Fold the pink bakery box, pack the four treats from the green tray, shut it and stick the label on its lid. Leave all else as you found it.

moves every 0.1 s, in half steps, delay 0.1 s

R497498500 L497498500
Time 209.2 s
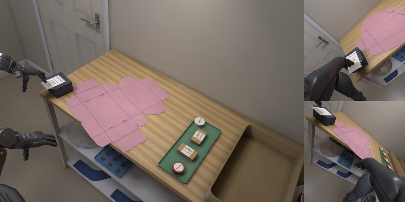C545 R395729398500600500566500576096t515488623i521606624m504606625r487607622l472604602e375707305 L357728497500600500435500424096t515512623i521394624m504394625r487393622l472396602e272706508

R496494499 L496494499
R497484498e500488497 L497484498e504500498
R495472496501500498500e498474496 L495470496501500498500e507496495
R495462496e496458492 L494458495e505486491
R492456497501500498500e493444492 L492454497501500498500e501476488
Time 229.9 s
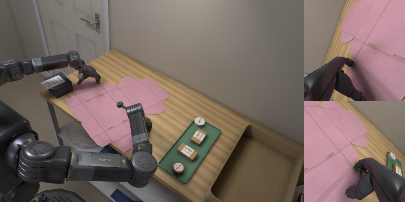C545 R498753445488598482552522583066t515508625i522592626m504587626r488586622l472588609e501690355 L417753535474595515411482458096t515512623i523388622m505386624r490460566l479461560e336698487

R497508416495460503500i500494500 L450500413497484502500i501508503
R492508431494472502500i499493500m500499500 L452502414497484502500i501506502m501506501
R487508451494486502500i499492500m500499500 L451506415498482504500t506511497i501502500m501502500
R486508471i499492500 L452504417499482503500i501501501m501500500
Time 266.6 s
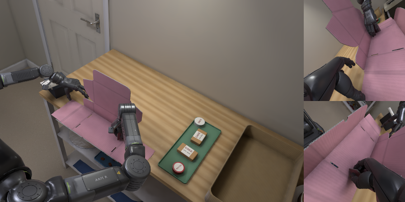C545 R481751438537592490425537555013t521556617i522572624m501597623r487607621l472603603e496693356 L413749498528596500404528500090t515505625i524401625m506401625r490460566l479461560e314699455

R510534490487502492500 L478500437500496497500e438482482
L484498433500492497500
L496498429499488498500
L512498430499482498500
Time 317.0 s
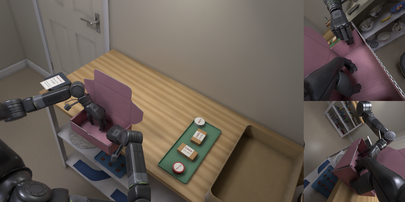C545 R474746426509593535415489552011t515535623i523562625m505560624r490543556l478542551e501706324 L444755456501600501411500545041t514480624i524425625m506424625r490460566l478461559e353721444

R501494502508494514500 Lt502502501
R500494503509494513500 Lt502502501i500493501
R498492504507496510500 Lt502502501
hold
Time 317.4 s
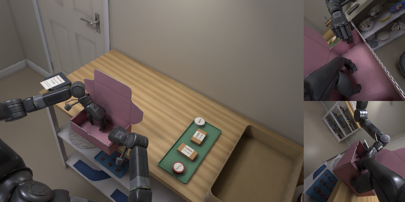C545 R474747426500592540415479548003t516538622i522557624m506557624r490543556l478542551e500708322 L444755456500600501411500546042t514481624i524424625m506424625r490460566l478461559e353721444

Lt503502501
Lt503503501m501499501
hold
Li499493501m501499500
Lt503504500
R495492506497500502500t503527487i499488495m499491495
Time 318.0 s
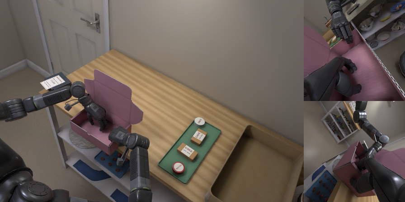C545 R474747426500592540415479548003t516538622i522557624m506557624r490543556l478542551e500708322 L445754456501600501411500546045t514482625i524421626m507424625r490460566l478461559e353720444

R496494508485500503500t502522490i499490496m500493496 Li499497500
R495494511476502505500t502520492i499492497m500494497 Lm499500500
R495496511472502505500t501518492i499493497m500495497 Lt504503501i500498501
R495498511470502506500t501516493m500496498
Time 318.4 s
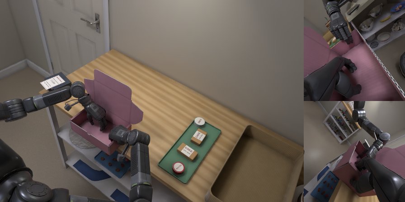C545 R474747426498596528416484551004t516538623i523557624m506557624r490543556l478542551e501706327 L445755456501600501411501546045t514482624i524421625m506423625r490460566l478461559e353721444

R495500511470502506500t501516494i499494498m500497499 Li500499501
R497504510475502506500t501515494i499495498
R496512508482502506500t501514495m500498499 Li499500500
R496518505489500505500
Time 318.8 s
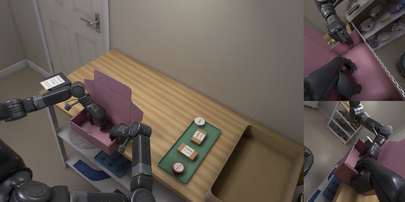C545 R474747426495599512417489554005t515537623i524557624m506557624r490544556l478542551e500704334 L445754456501600501411501546045t514482624i524422626m506423625r490460566l478461559e353721444

R496526505492500506500i499496498 Lt505504501
R497532507493500507500t502514495 Li500501500
R499540506491500509500i499495498m499497498
R499542506490500507500m499497499 Li500502500
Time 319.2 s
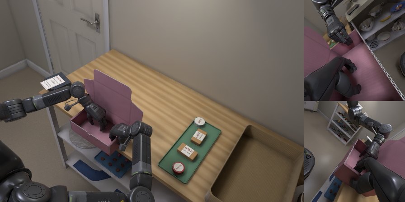C545 R474747427492599511417487554005t515536623i523556623m506556623r490544555l478542551e499705336 L444755456501600502411500546045t513482624i523422625m506423625r490460566l478461559e353721444

Ri499496499 Lt507504501
Li501503500
hold
Li501504500
Lt508504501
hold
Rt502518493i499495498m500497498 L490526503i500505500
R498530501490502503500t503528488i498490496m500492496r500499501 L487492502499500506500
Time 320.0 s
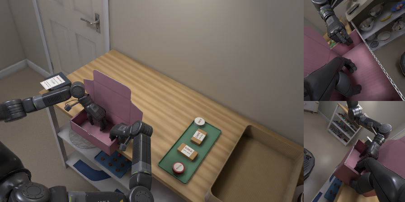C545 R474747427492599511417487554005t515535623i523555624m505555623r490544555l478542551e499705336 L445754456501600502411500545045t514483624i524422625m506423625r490460566l478461559e354720444

R496520498t504530486i498489495e503496500 L483448500500498507500t508504501i500506500
R495508496488504501500 L484404502499496506500t501500500
R494498492488504501500m500492495 L480384502499494506500t495497499i500499500
R496496491 L449394511492484506500t494497499i500497500
